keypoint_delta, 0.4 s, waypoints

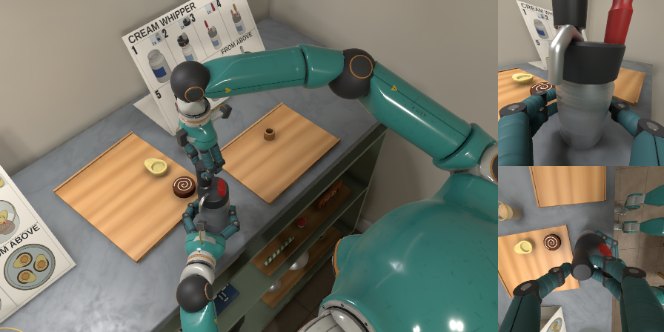R -106 759 613, 0 100 1, 70 1 -72, 24, tips 0 -21 146, 12 20 147, -12 20 147. L -90 908 597, 10 19 98, 99 0 -10, 65, tips 0 44 145, 12 -38 146, -12 -38 146. Base. Camera 963, 0 78 63, 100 1 0

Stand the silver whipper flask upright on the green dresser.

R501499501536501495464501501t500511496i500491497m500491497 L500500500485501502515501498t500472495i500522495m500523495 B500500500
